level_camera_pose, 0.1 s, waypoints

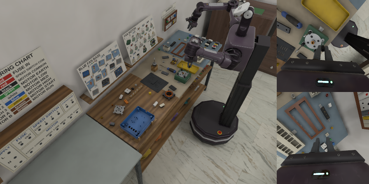R 472 1202 1913, -21 94 26, -35 -32 88, 22. L 405 1287 1413, 0 100 0, 99 0 -14, 12. Base. Camera 1440, -5 76 65, 100 6 0
R618801728479594526465468588022 L601822603500600500599500486012 B500500500

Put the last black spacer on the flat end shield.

L601823603500600500599500486000
